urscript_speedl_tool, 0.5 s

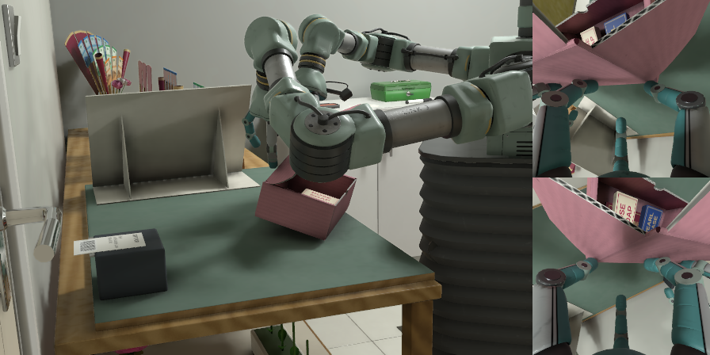R 56 250 1476, -26 91 -33, -48 -42 -77, 74, tips 0 -46 147, 39 22 146, -38 22 147. L 6 250 1332, 0 91 42, -9 42 -90, 74, tips 0 45 147, 40 -22 147, -38 -22 146. Base. Camera 439, -1 23 97, 100 4 0

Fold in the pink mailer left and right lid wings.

speedl(in_tool([-0.037, 0.001, 0.000, 0.00, 0.00, 0.00]), a=5) # right
rq_move(112) # right
set_thumb([0.000, 0.000, 0.000]) # right
set_index([0.002, 0.001, 0.000]) # right
set_middle([0.000, 0.000, 0.000]) # right
speedl(in_tool([-0.037, 0.001, -0.002, 0.00, 0.00, 0.00]), a=5) # left
rq_move(118) # left
set_thumb([0.000, 0.000, 0.000]) # left
set_index([-0.007, 0.002, 0.001]) # left
set_middle([0.000, 0.000, 0.000]) # left
set_base([0.000, 0.000, 0.000])
